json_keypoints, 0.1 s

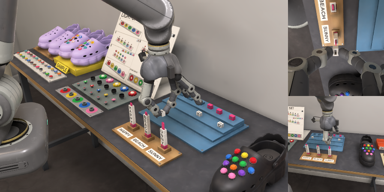R 508 -27 149, 0 0 -100, 96 27 0, 9, tips 0 -18 176, 30 110 168, 0 14 178, -30 111 168. Base. Camera 277 -920 666, 18 87 -45, 97 -23 -7
{"arm": {"points": [508.6, -27.5, 269.1, 494.3, -31.0, 149.2, 522.0, -23.2, 149.1], "thumb": [0.0, -17.9, 175.7], "index": [30.3, 110.4, 168.0], "middle": [0.0, 14.2, 177.8], "ring": [-30.3, 110.7, 167.6]}, "base": [0.0, 0.0, 0.000]}

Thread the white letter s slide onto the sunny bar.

{"arm": {"points": [509.1, -28.3, 267.2, 498.8, -30.7, 147.3, 518.1, -25.3, 147.2], "thumb": [0.0, -15.5, 174.9], "index": [30.3, 110.1, 168.2], "middle": [0.0, 10.6, 176.4], "ring": [-30.3, 110.2, 168.1]}}
